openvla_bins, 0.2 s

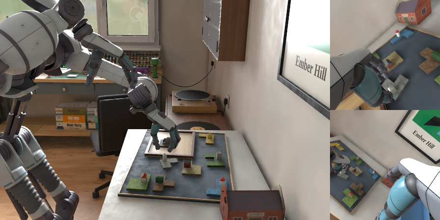R -180 -89 1093, -1 95 32, 99 -3 10, 119, tips 21 -14 152, 30 130 154, 6 130 155. L -4 162 1471, -1 94 33, -97 -9 23, 36, tips 22 -30 154, 33 -86 154, 9 -86 154. Camera 716, 1 -95 -32

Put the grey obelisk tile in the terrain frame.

128 128 128 128 128 128 255 128 128 128 128 128 128 128 128 128 129 129 128 128 128 128 77 128 128 128 128 128 128 128 128 128
